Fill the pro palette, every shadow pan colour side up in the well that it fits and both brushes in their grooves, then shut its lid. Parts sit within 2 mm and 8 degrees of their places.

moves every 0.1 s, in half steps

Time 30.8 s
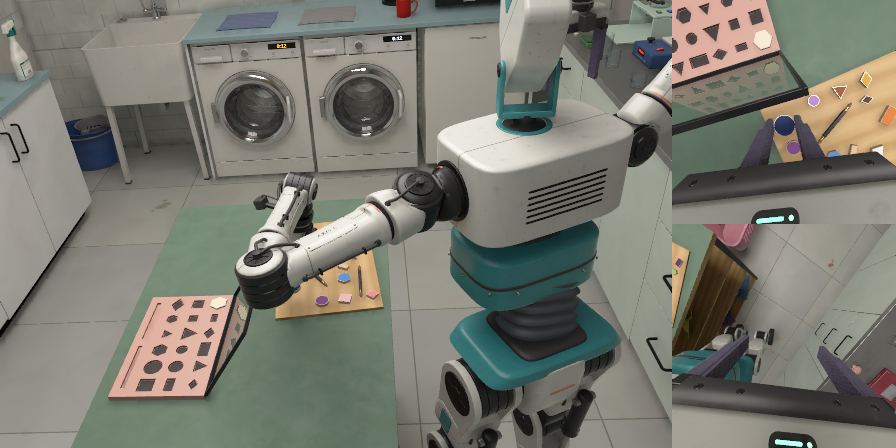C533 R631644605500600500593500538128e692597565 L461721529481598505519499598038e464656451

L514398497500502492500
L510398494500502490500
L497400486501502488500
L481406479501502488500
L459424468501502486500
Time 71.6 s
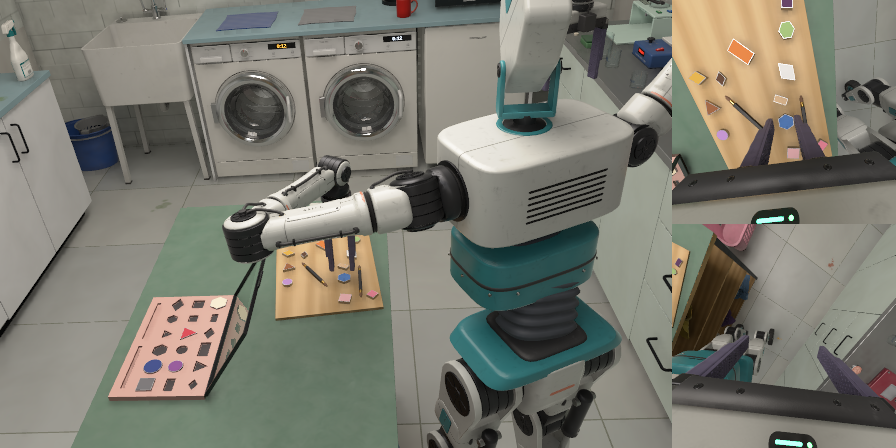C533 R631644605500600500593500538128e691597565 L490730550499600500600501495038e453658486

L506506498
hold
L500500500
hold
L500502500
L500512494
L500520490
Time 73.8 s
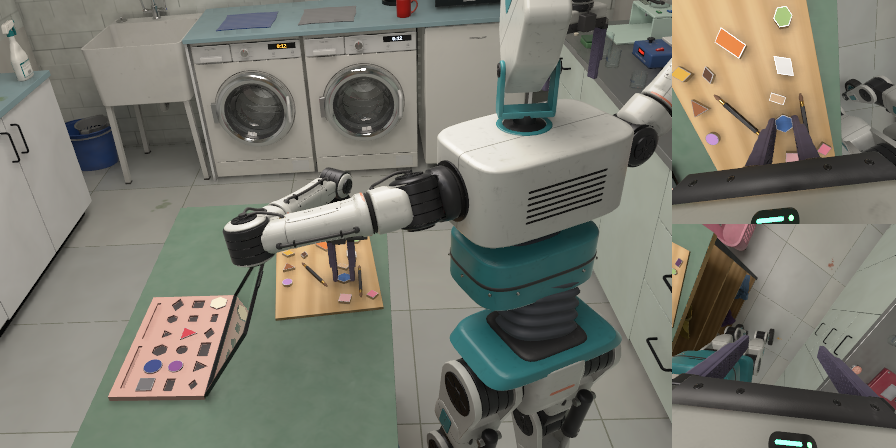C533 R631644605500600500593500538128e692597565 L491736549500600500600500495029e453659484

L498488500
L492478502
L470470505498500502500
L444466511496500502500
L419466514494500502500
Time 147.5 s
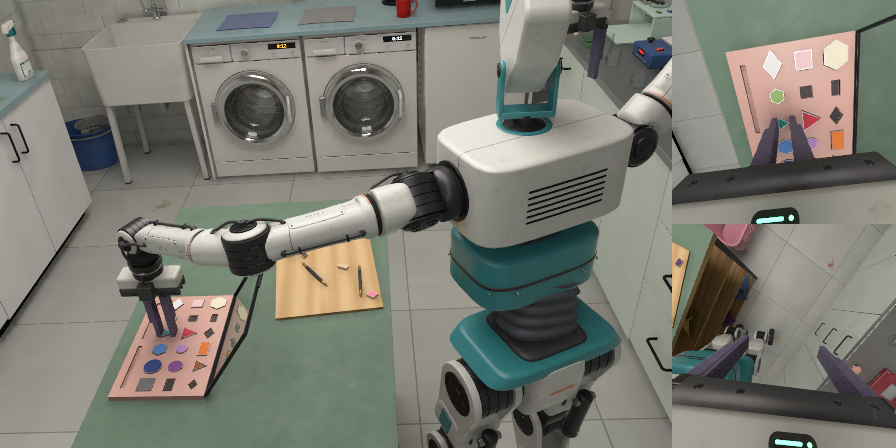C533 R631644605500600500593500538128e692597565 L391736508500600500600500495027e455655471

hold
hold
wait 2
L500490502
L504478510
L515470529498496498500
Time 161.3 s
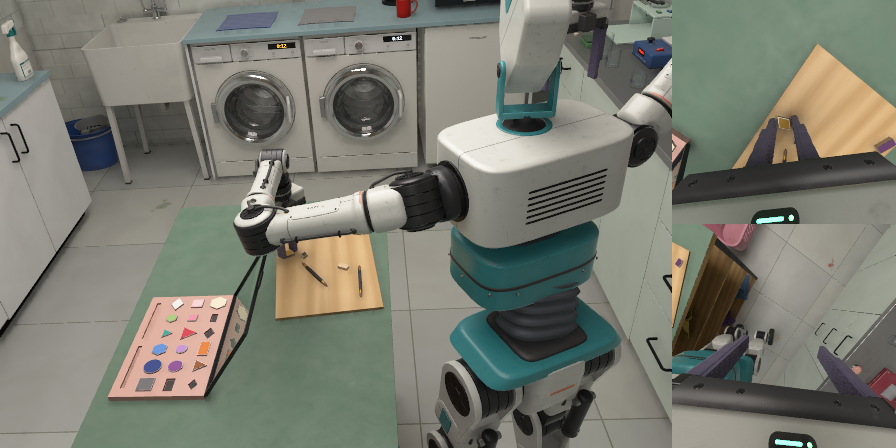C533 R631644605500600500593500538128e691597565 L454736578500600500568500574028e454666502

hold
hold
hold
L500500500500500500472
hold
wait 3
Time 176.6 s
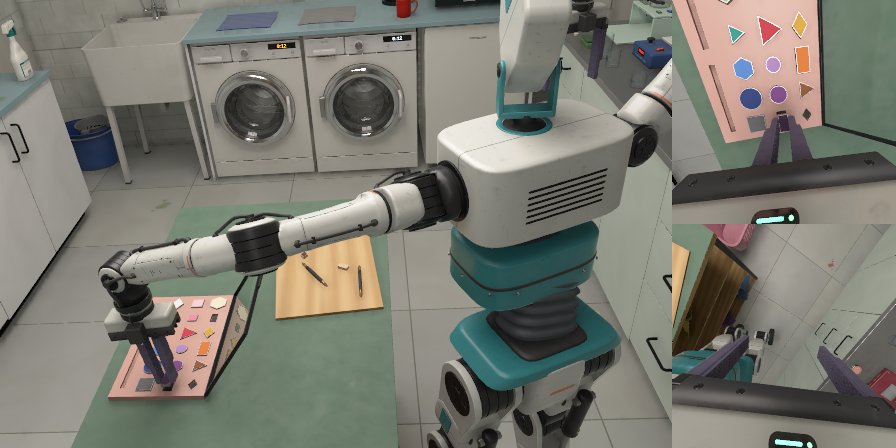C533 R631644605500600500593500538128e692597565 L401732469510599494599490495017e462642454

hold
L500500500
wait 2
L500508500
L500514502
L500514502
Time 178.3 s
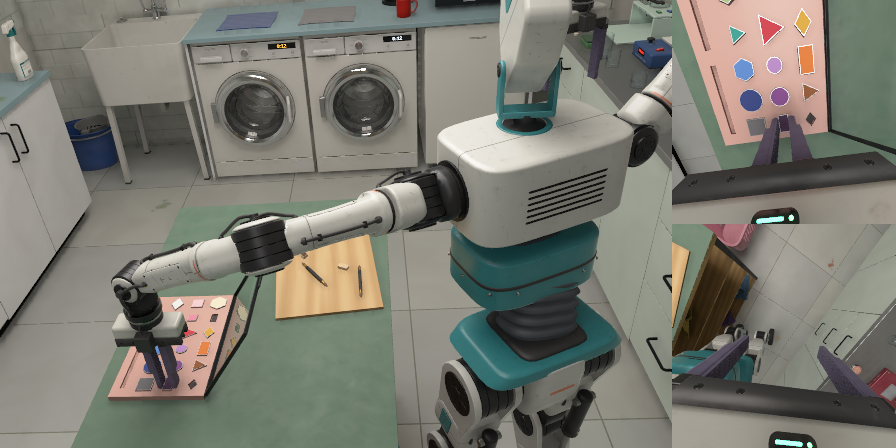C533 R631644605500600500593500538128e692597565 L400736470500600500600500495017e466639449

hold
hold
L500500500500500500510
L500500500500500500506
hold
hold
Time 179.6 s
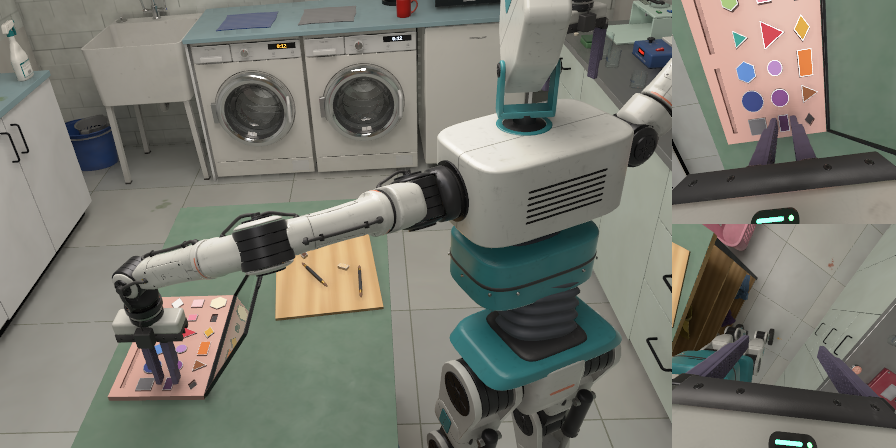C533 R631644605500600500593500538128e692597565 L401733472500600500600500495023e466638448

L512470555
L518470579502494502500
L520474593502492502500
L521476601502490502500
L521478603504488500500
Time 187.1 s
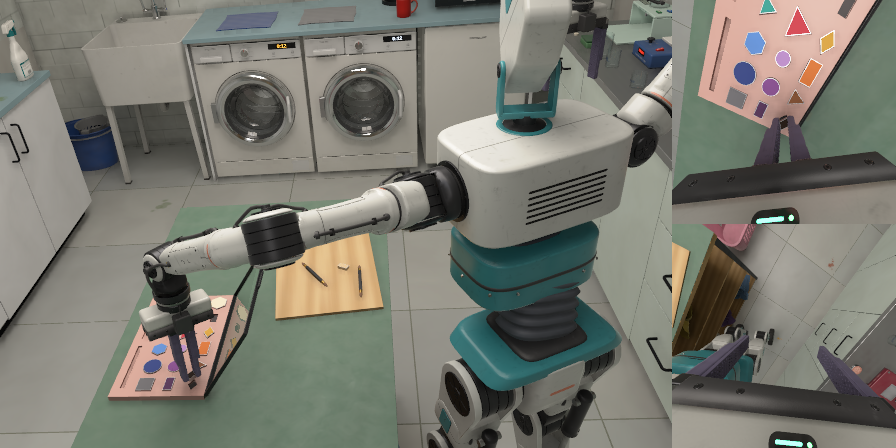C533 R631644605500600500593500538128e691597565 L413732470499599488585507553014e471632444

L500506492
hold
hold
hold
L500506502500498500500
L500514502
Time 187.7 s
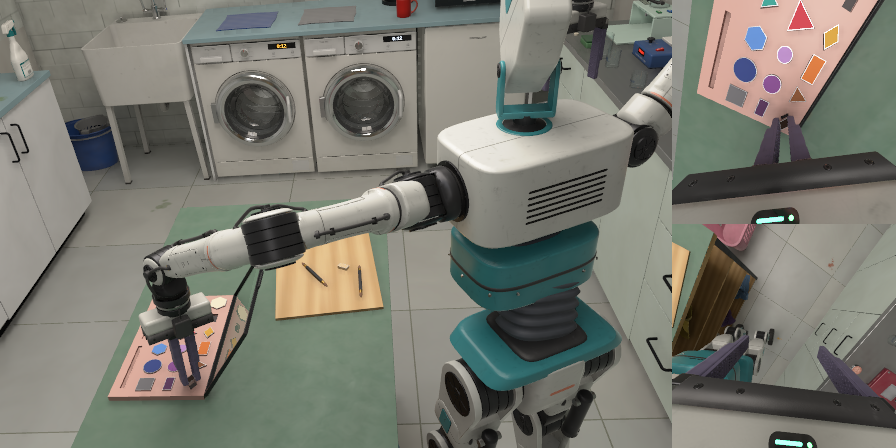C533 R631644605500600500593500538128e691597565 L413733469499599488584507553014e471632444

L500514502
L500508502
L502504502
L502502504
L500502504504500500500
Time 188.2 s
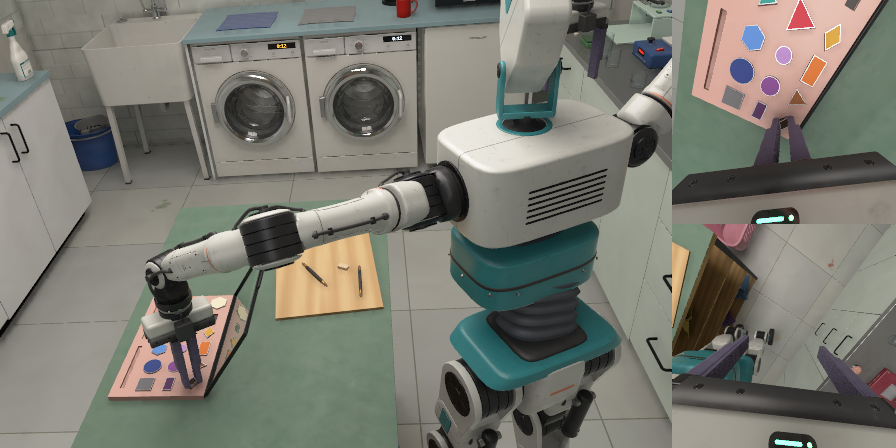C533 R631644605500600500593500538128e691597565 L413735470499599488584507554014e470633445

L500502504510500500500
L500504502514500499500
L500504500514500499500
L500504500510500500500
L500504498508500500500
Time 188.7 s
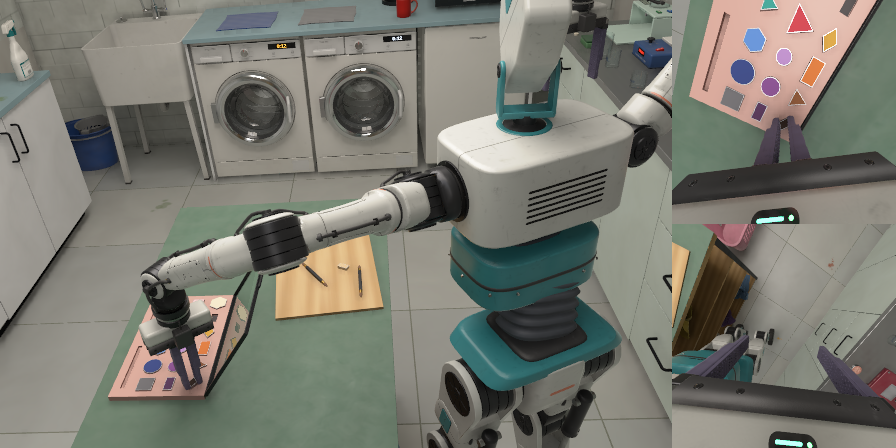C533 R631644605500600500593500538128e691597565 L413736470500600498584501554014e472633442

hold
hold
hold
L500502500500500500510
L500502500500500500508
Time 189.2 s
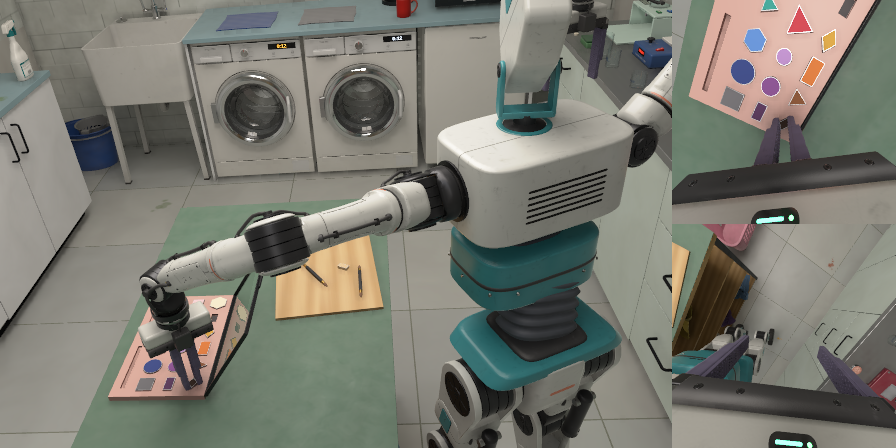C533 R631644605500600500593500538128e691597565 L413736470500600500584500554014e473633442

hold
hold
hold
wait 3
L500492504
L500482510
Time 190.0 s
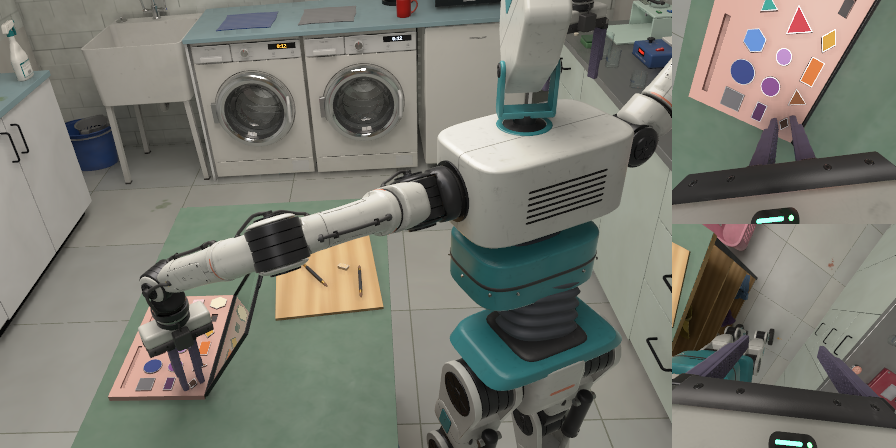C533 R631644605500600500593500538128e691597565 L413736470500600500584500554022e473633441

L499472532500498500500
L501468558498496500500
L502468582
L502468596498498500500
L505470602498496500500
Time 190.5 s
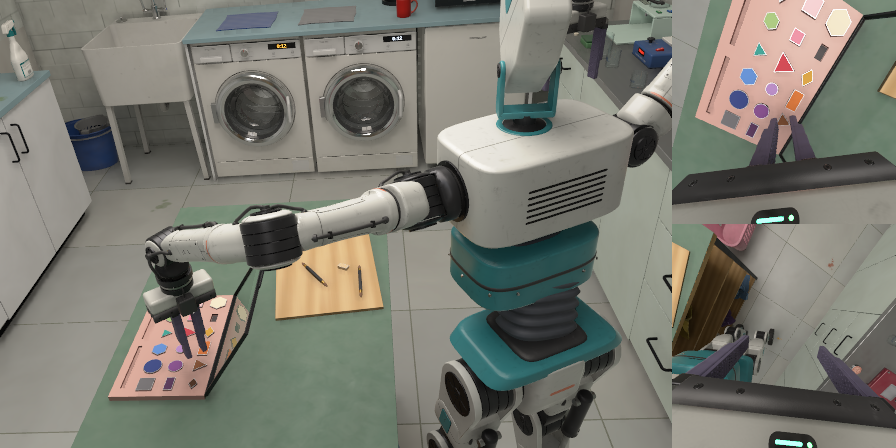C533 R631644605500600500593500538128e691597565 L413727487500600499583501556022e469633446

L507470604498494500500
L509472604498494500500
L511472604498494500500
L515472601498494500500
L519474601498494500500
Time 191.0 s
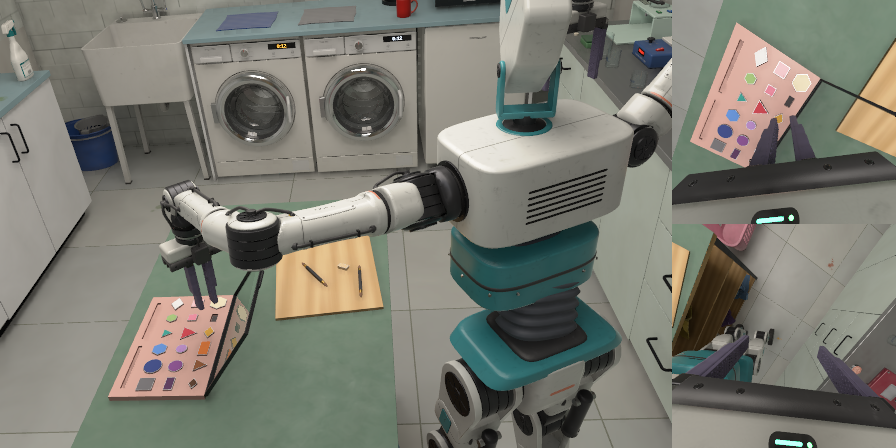C533 R631644605500600500593500538128e691597565 L416719515500600496580503560022e460642458

L525476601498492502500
L531480601498490502500
L542484596498490500500
L552488592498488500500
L566496581498486502500e489526559
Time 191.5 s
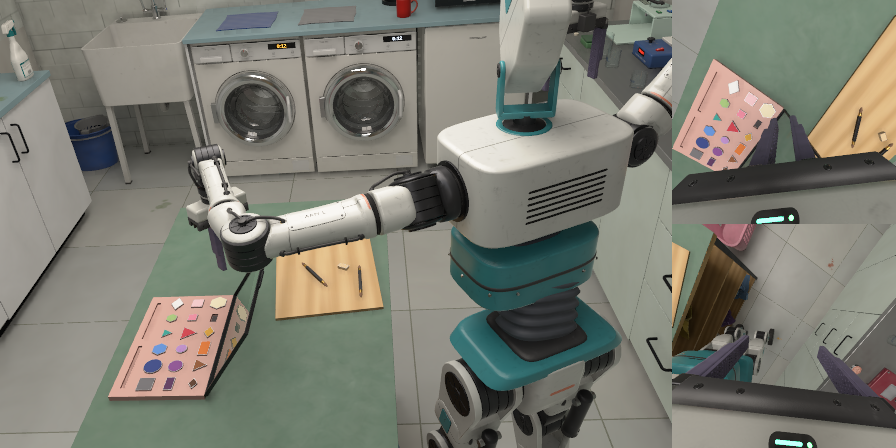C533 R631644605500600500593500538128e691597565 L426714542499600494573505568022e454655476

L579504571498484502500e494518546
L589512556500482500500
L596520544502482500500
L600526532502484500500
L601530523504484500500
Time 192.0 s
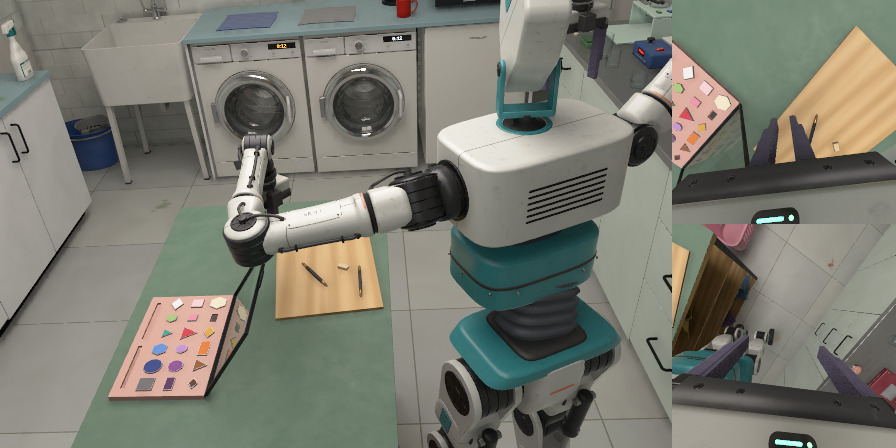C533 R631644605500600500593500538128e692596565 L451718556498600494562506578022e453660486

L601532519504486498500
L603532517504486498500
L605532515506486498500
L601530512506488498500e503518524
L584526506504490498500
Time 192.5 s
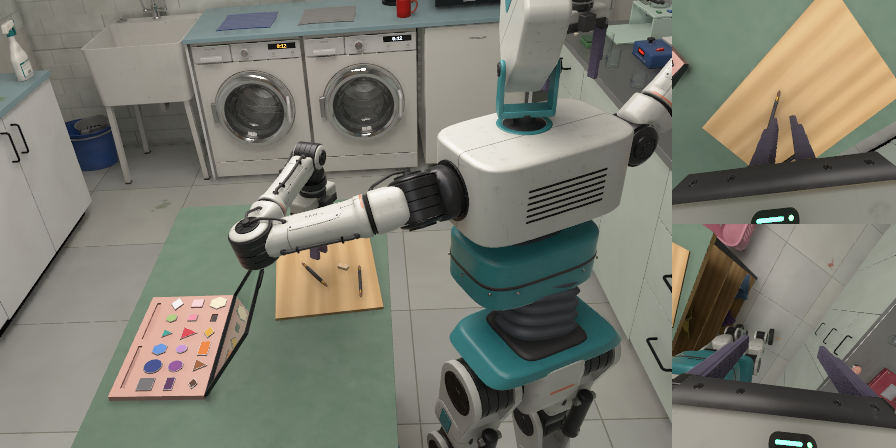C533 R631644605500600500593500538128e692597565 L479726560499600498551503586022e454666492

L566522505504494498500
L542520504504496498500
L520514501502498498500
L508506500
hold
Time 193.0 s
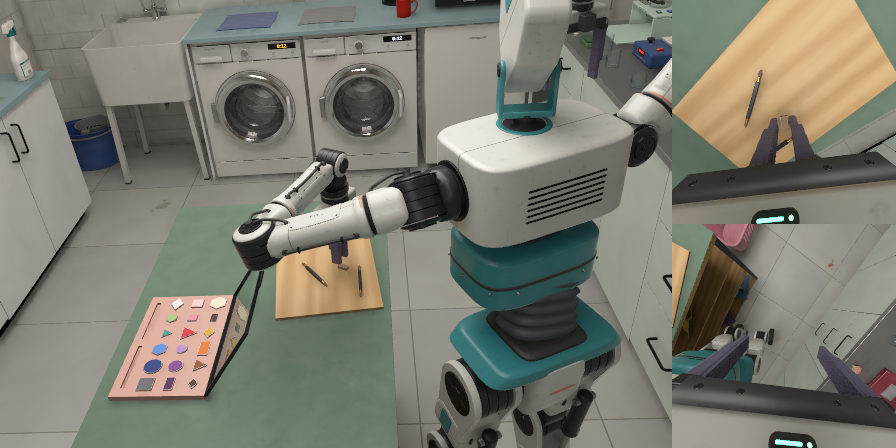C533 R631644605500600500593500538128e692597565 L489731561500600500548500588022e455669494

hold
hold
L504510498
L508522496
L508524496
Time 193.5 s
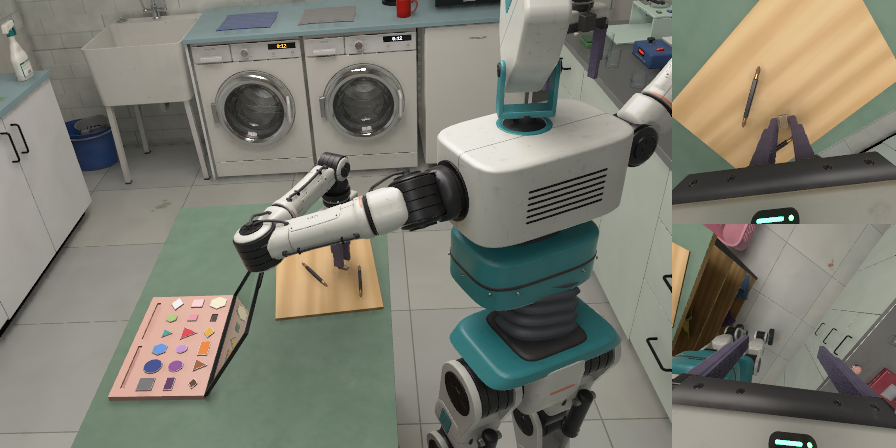C533 R631644605500600500593500538128e692597565 L490734560500600500548500588022e455670494

L502518498
L500514500
L500510500
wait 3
L500500500500500500478
hold
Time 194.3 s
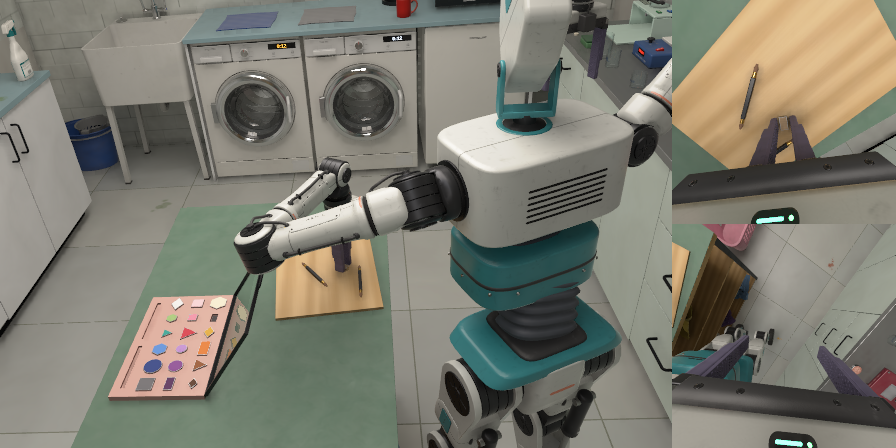C533 R631644605500600500593500538128e692597565 L490736560500600500548500588022e455671494

hold
hold
hold
hold
hold
hold
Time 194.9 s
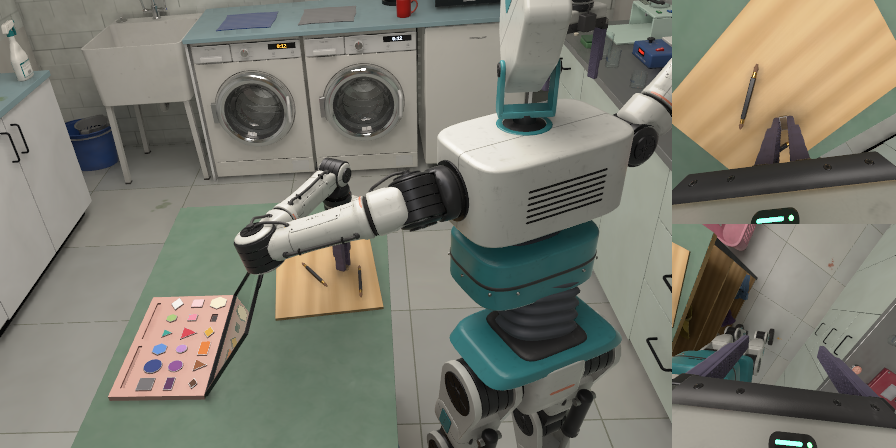C533 R631644605500600500593500538128e692597565 L490736560500600500548500588013e455671494

L498488500
L494476500
L476466501500506500500
L454462500500514498500
L428462501500522498500
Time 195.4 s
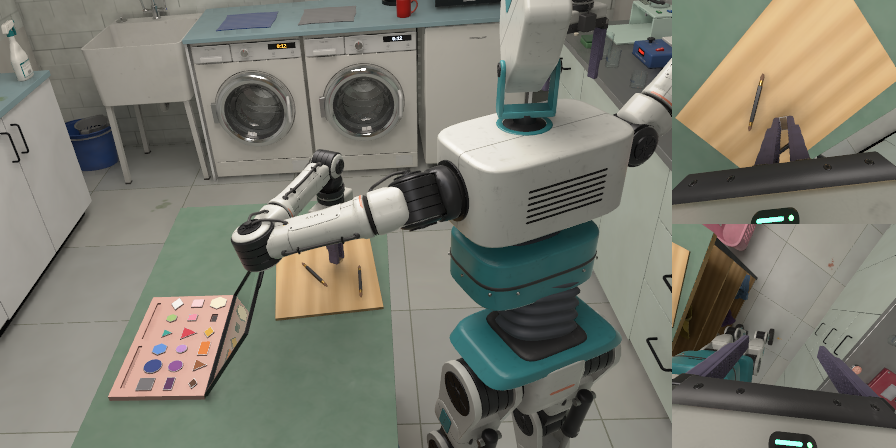C533 R631644605500600500593500538128e692597565 L485730560500600500553499585013e454667492

L410468502500526500500
L402472500502530500500
L402476498502532500500
L400480494502532500500
L399484488502532500500
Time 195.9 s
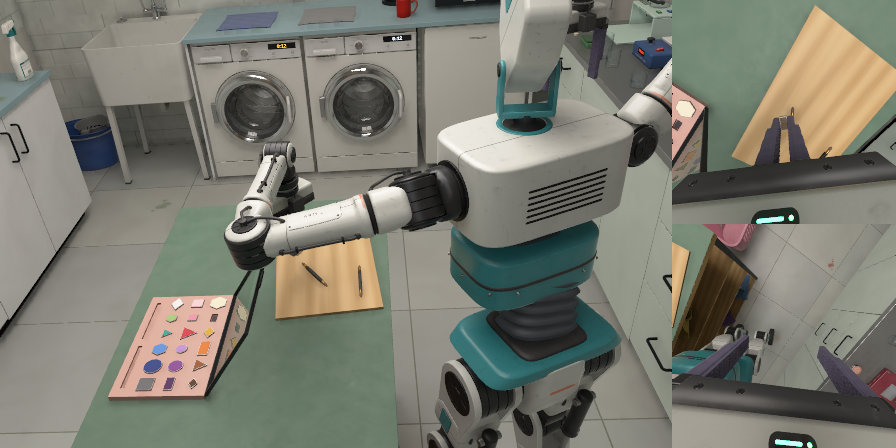C533 R631644605500600500593500538128e692597565 L459722560502600501574498567013e453661485

L401486482502534498500
L403488476502534500500
L406494468504534500500
L410498460504536500500
L416504450504536498500
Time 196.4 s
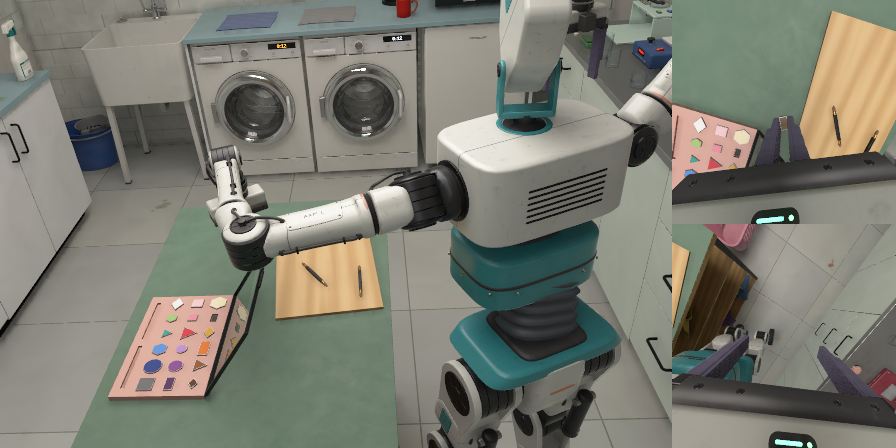C533 R631644605500600500593500538128e692597565 L433720553506600503591494540013e453658480

L423510441504534498500
L433516431504534500500
L444522422504534500500
L460530416504532500500
L474534413504528498500
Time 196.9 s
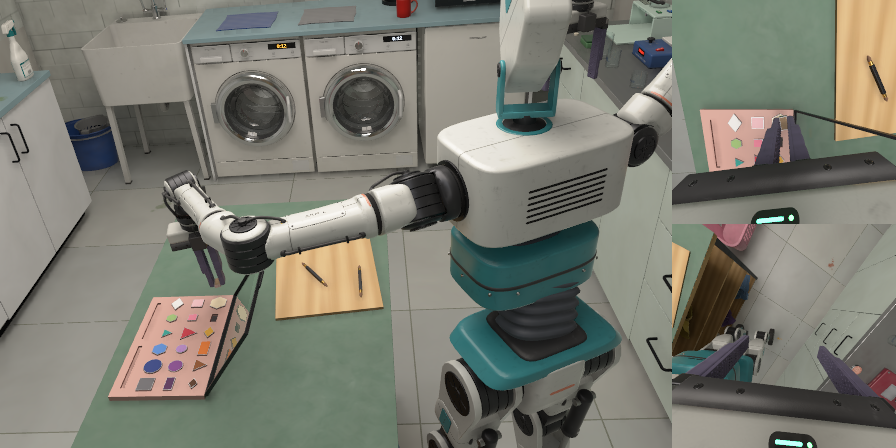C533 R631644605500600500593500538128e692597565 L416725534509599504599491509013e455652470

L489534424504522498500
L497530442504514500500
L502522464502508500500
L503514484500504500500
L502510494
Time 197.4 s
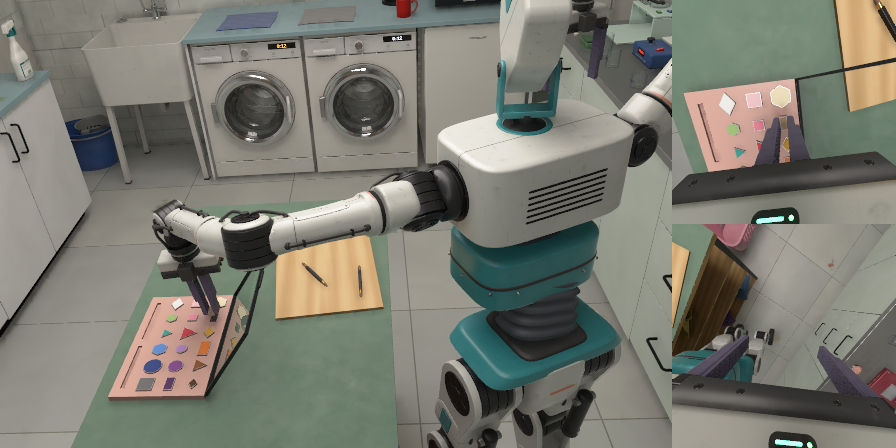C533 R631644605500600500593500538128e692597565 L415732520510599506599490497013e458646463

hold
L500500500
hold
hold
L502506500500502500500
L504512500
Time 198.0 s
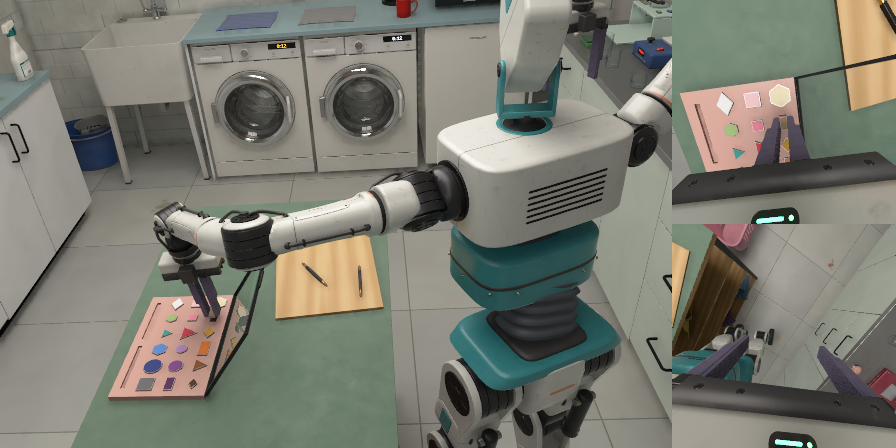C533 R631644605500600500593500538128e692597565 L415733520510599505599490496013e458646463

L502514500500502498500
L500510498
L498506498500500500500
L498502496500500502500
L498502498498500504500
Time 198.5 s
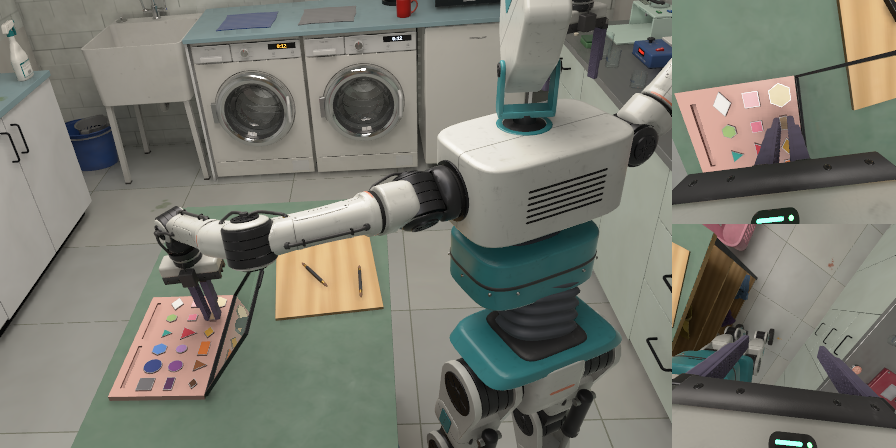C533 R631644605500600500593500538128e692597565 L415735519510599505599490495013e457646463

L498502498496500508500
L500504500495500512500
L500504500493500512500
L500504500494500508500
L502504500498500506500
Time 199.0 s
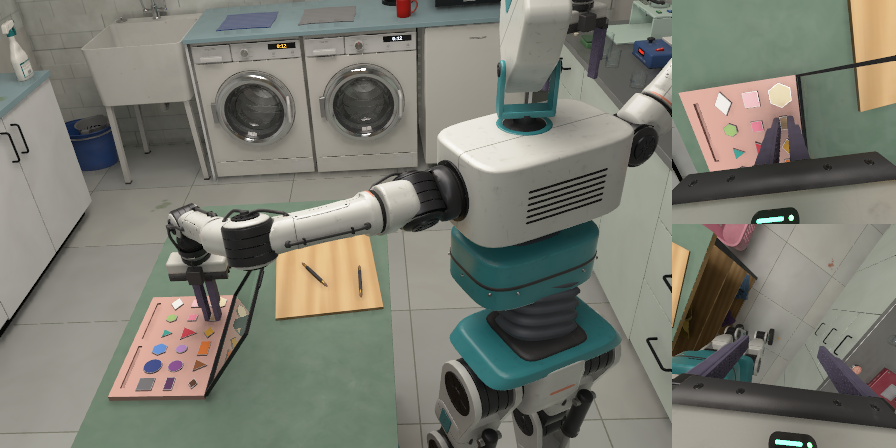C533 R631644605500600500593500538128e692597565 L415736519501600500600499495013e458645463

hold
hold
hold
L500500502498500500511
hold
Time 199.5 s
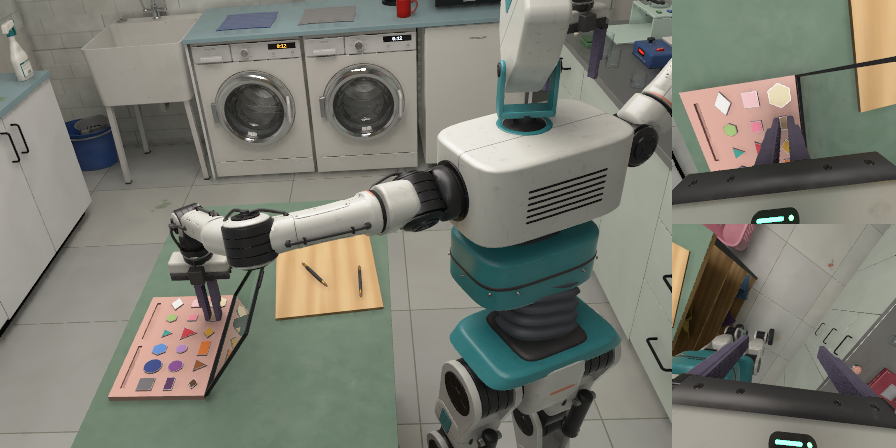C533 R631644605500600500593500538128e692597565 L415736519500600500600500495013e458645462

hold
hold
L500500500
hold
hold
hold
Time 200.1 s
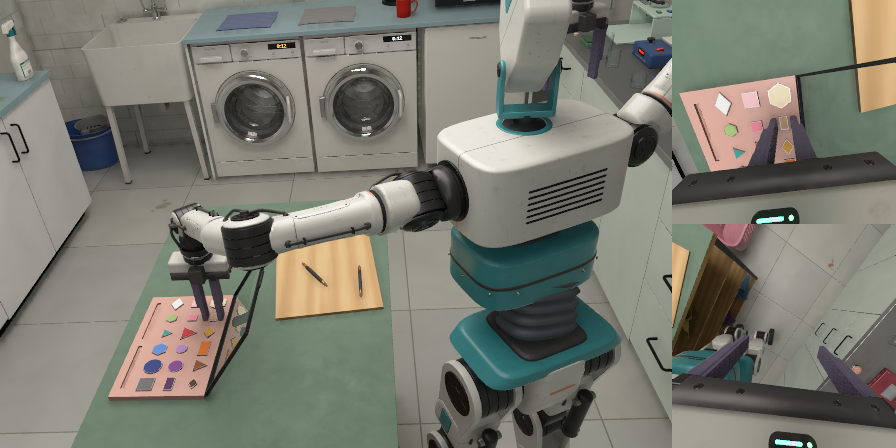C533 R631644605500600500593500538128e692597565 L415736519500600500600500495024e458645462

L500490502
L498478508
L497466528
L500458552498500502500
L507454576496500502500
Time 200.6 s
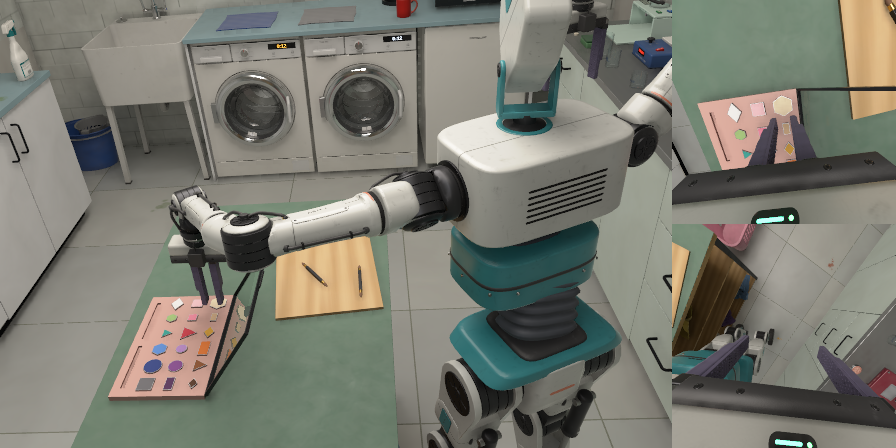C533 R631644605500600500593500538128e692597565 L415728527499600499600501495024e457647465

L516456587494498502500
L534460591492498504500e483546569
L552466586492498504500e487532569
L569476573494498504500
L585486556494498504500
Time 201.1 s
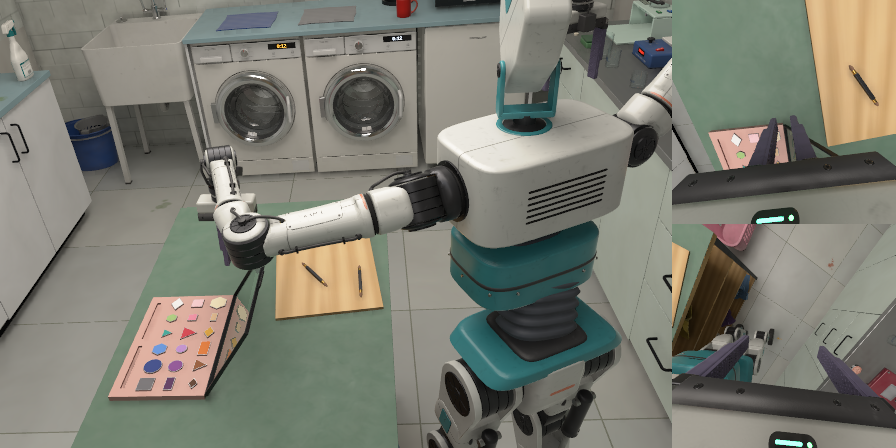C533 R631644605500600500593500538128e691597565 L429719550495600493600504497024e453658481

L598496540
L605504525498498502500
L607510511498498500500
L608514501500498498500
L610518493502498496500
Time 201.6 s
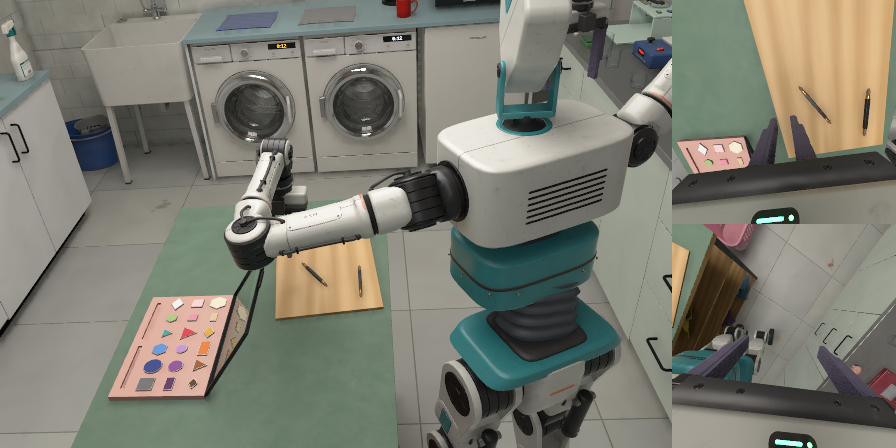C533 R631644605500600500593500538128e691597565 L457721554493599492600507499024e453662485

L610518489502498496500
L609520485504498494500
L609522483506498494500
L609522481506498494500
L607522481508498492500
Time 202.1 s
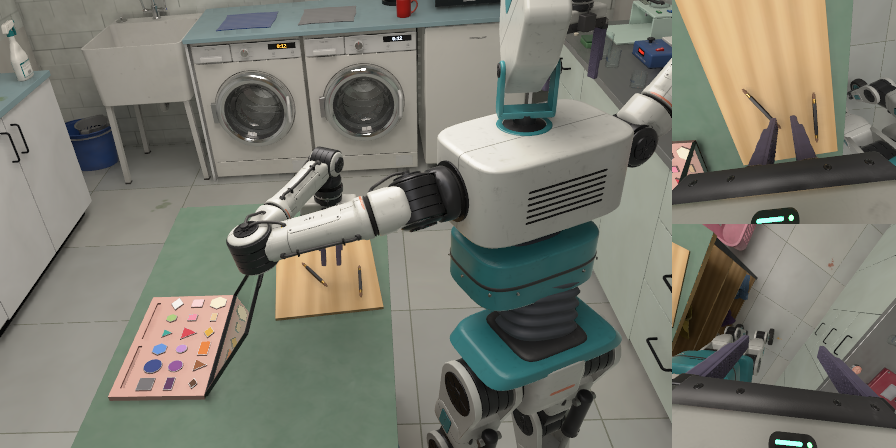C533 R631644605500600500593500538128e691597565 L487726550496600497600504501024e454665486

L591522484e500510508
L569522485504500494500e502512510
L544518492504500496500
L522514495
L508506498
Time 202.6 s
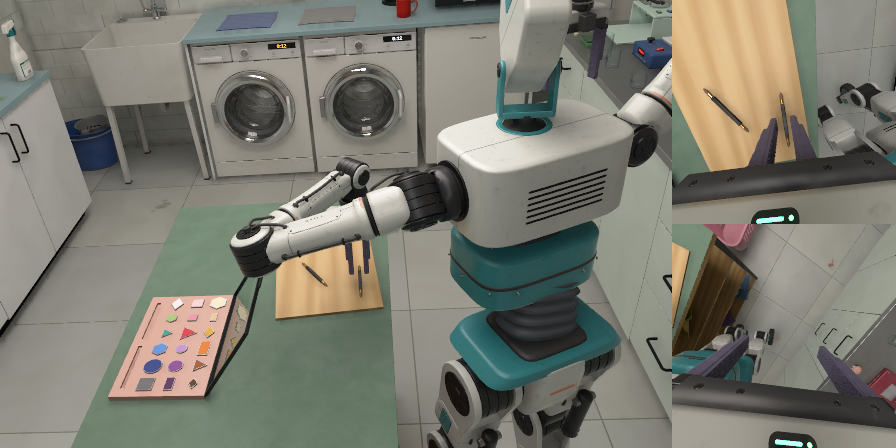C533 R631644605500600500593500538128e692597565 L500731547499600500600501501024e454668488

L502502498500500498500
L500500500
hold
L500502500
L500512494
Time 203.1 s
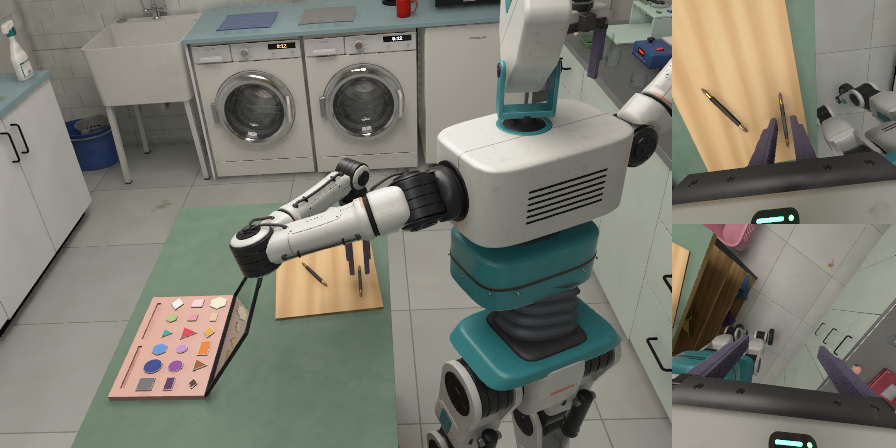C533 R631644605500600500593500538128e692597565 L501731547500600500600500501024e454668488

L499522488
L500524490
L500520498
L500512500
L502508500
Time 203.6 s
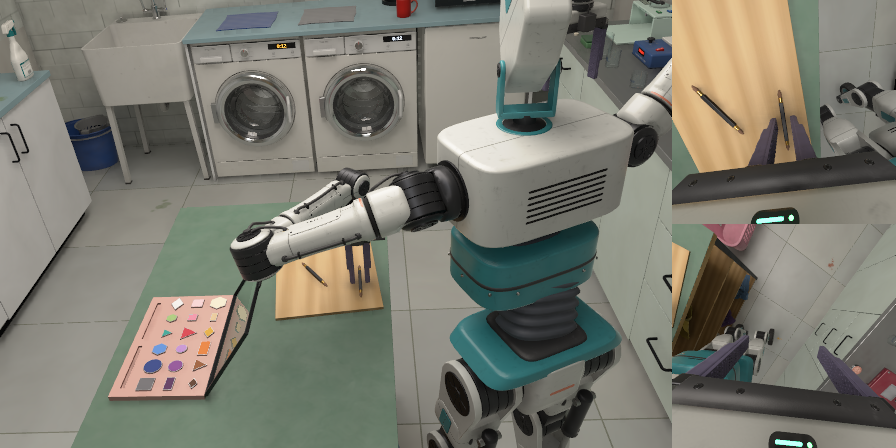C533 R631644605500600500593500538128e692597565 L500736545500600500600500501024e455669486

L500504500
hold
L500500500
hold
L500500500500500500476
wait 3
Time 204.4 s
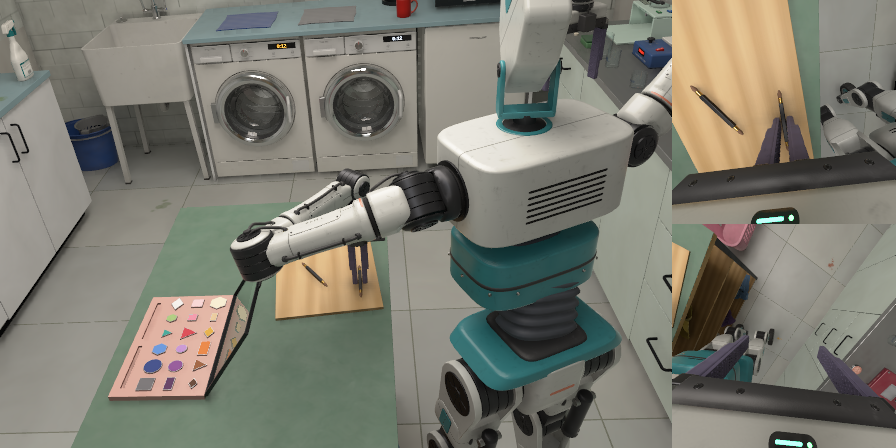C533 R631644605500600500593500538128e692597565 L500737545500600500600500501008e455669486

hold
hold
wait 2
L498490500
L490478502
L468470511500500502500
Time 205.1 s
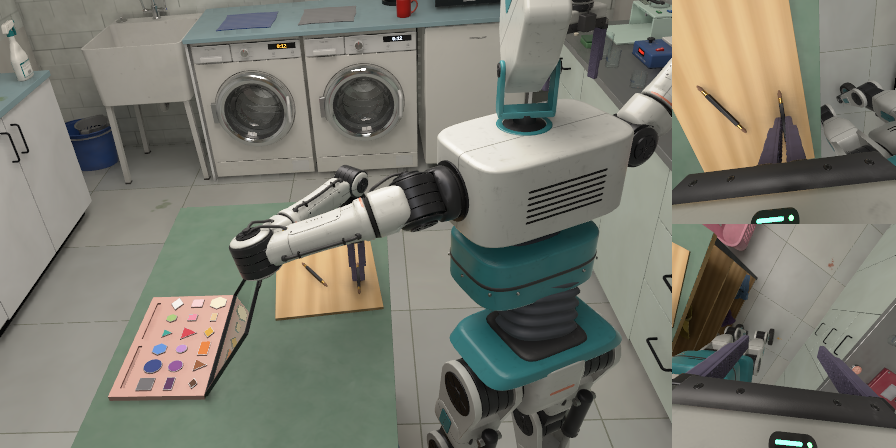C533 R631644605500600500593500538128e692597565 L499733546500600500600500501007e454668485

L443468519500500504500
L417468526502500506500
L401470532504500510500
L395474535502502510500
L393476535502502510500
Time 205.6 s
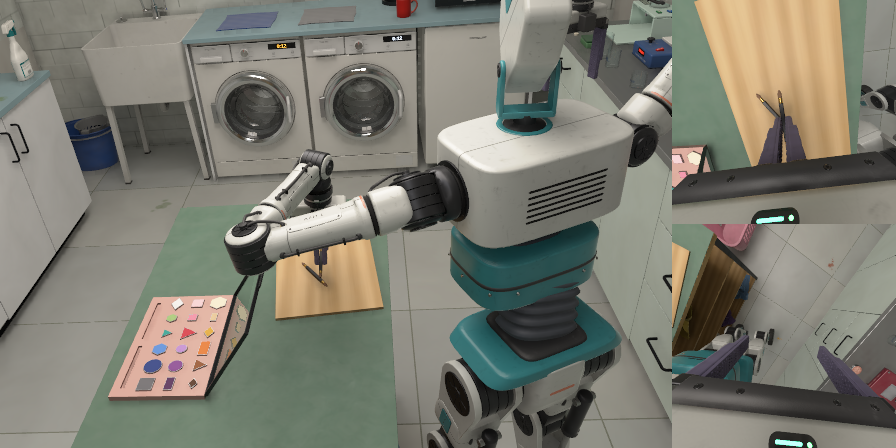C533 R631644605500600500593500538128e692597565 L474725554494600502600506500007e454662482

L391478533504502510500
L391480529504502510500
L391484525502500510500
L389486519502500508500
L388490509502502508500
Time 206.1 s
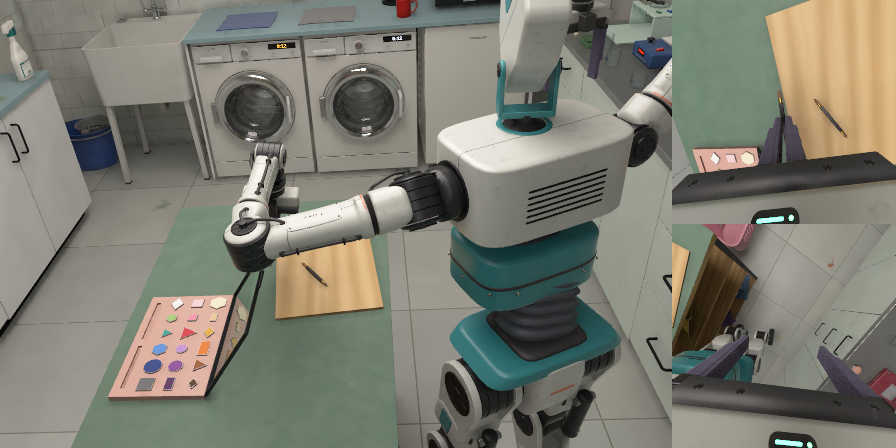C533 R631644605500600500593500538128e692597565 L445721561488599504599512499007e453661483

L388496497
L389502481502502506500
L392506469
L398510457500502502500
L403514446500502500500
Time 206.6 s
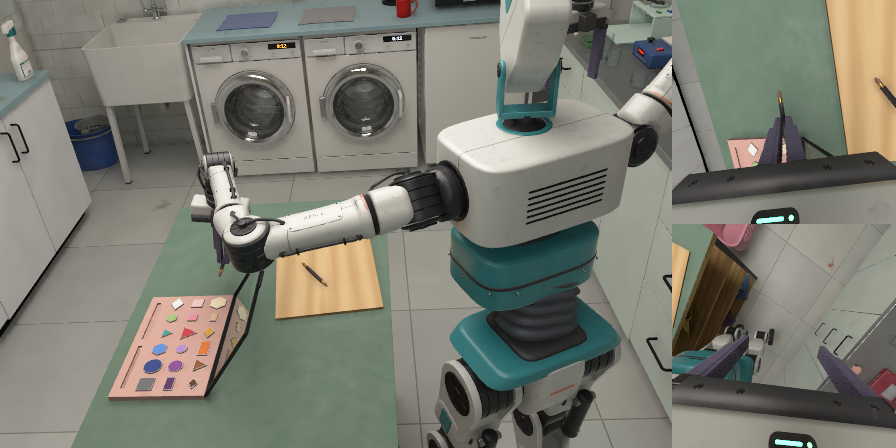C533 R631644605500600500593500538128e692597565 L416722553486599505599514498007e453659480

L409518438500502500500
L413520432498502498500
L417520430
L419522430498500498500
L419520428498500496500
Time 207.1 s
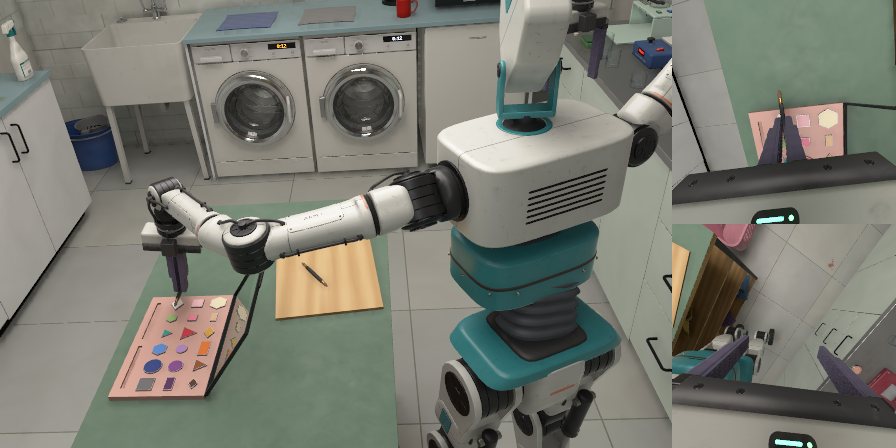C533 R631644605500600500593500538128e692597565 L392727534489599505599511496007e454658478

L423520429498502496500e495506532
L433520439
L448518452498500500500
L469516471
L483510487
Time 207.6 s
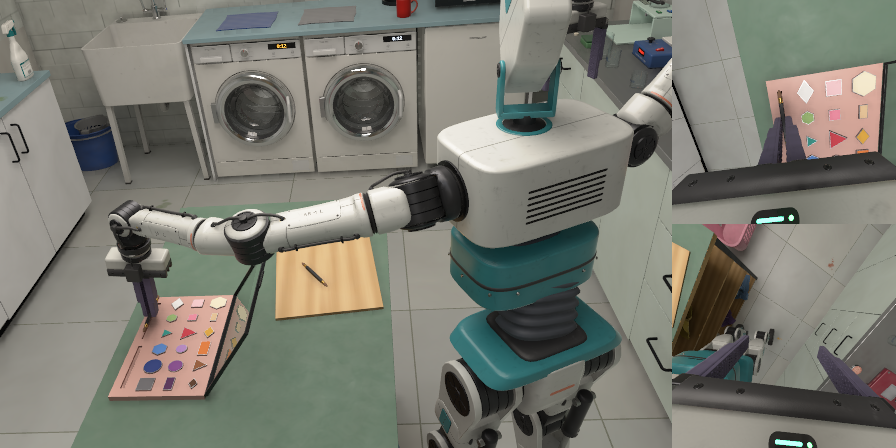C533 R631644605500600500593500538128e692597565 L378732521492600504600508495007e453661489

L492504496
hold
hold
hold
L500508500
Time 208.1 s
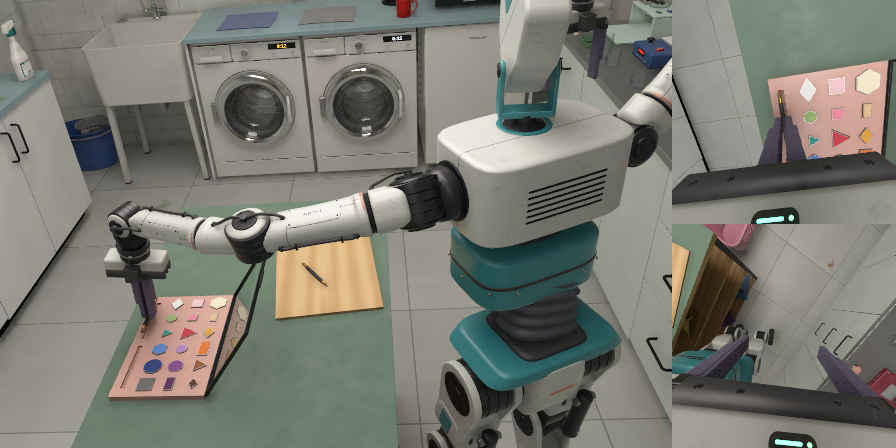C533 R631644605500600500593500538128e692597565 L378733521491600503600509495007e453661490

L502514500
L502514500
L500510498
L502506498
L504502498500500498500
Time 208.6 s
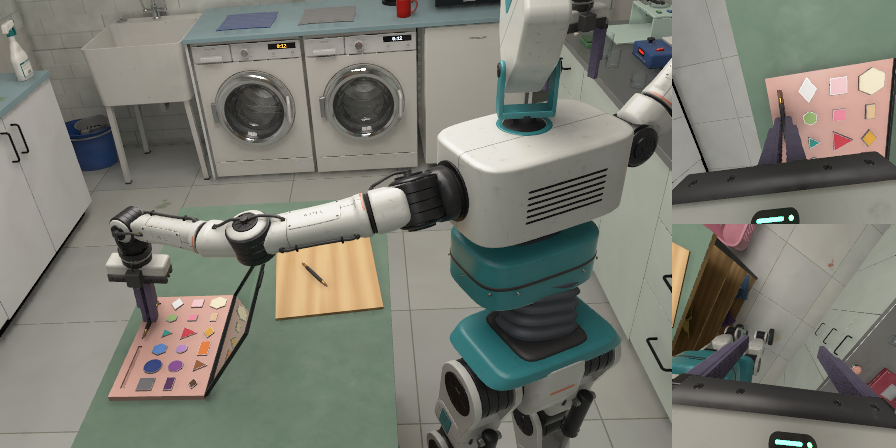C533 R631644605500600500593500538128e691597565 L378735520491600503600509495007e453662489

hold
L502502500
L500502500498500500500
L500502500496500500500
L500502502
